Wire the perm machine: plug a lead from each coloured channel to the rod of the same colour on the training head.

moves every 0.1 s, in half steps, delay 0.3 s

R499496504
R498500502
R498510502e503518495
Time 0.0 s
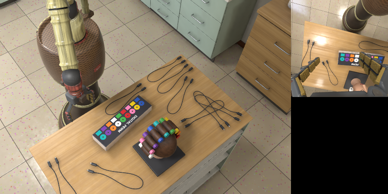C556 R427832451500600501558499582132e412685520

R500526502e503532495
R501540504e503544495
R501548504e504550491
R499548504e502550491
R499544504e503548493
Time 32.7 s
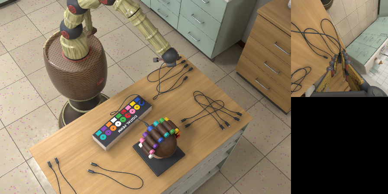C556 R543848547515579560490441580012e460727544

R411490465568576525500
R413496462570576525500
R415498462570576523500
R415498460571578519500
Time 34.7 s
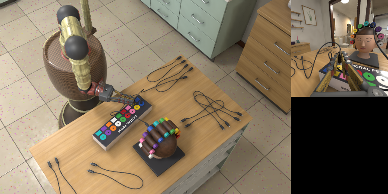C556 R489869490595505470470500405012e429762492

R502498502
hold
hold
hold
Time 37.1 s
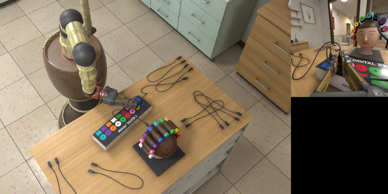C556 R492877490595506470469499405012e435771490

hold
hold
hold
R493494505
R469478516
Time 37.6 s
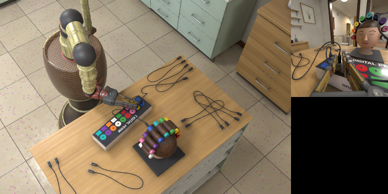C556 R493877490595506470470499405021e435771490

R443456530500498500500
R438422545500494500500
R448400557496488501500
R466386566490478502500
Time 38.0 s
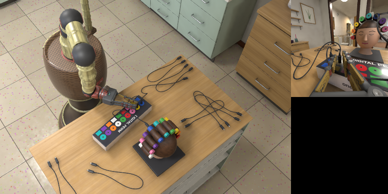C556 R491876491595506470470500405021e433770490

R481384569482470502500
R500386573470458502500
R518396580462448502500
R539416582451436501500
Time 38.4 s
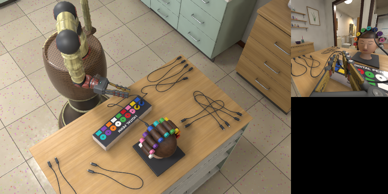C556 R480858501597506476477497403021e417751497

R557436580445428503500
R570454574441422501500
R575466569439420502500
R576476564437420500500
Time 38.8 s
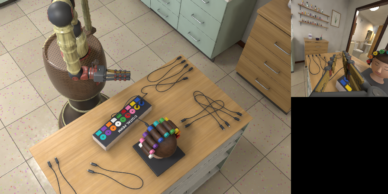C556 R483838517599507508509473404021e413729515

R576482562434420499500
R577490558434420497500
R580494555433422493500
R584498553433424491500
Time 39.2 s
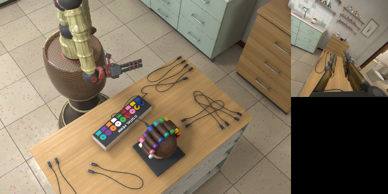C556 R498831530582521553554440441021e423719529

R586500552433426489500
R589504550434428487500
R593508547436430484503
R596516544438432484500
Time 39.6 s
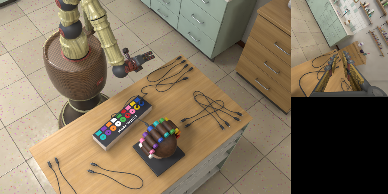C556 R514831542547549573566425508021e435716540

R600526539439436481500
R602540531444438483500
R600554521448442484500
R593574506451446487500
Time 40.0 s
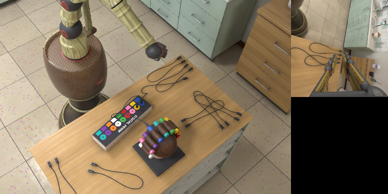C556 R533833551518578560539438568021e447716550

R582592492453450489500
R571608480458456492500
R560614474464460493500
R546622477469464498500
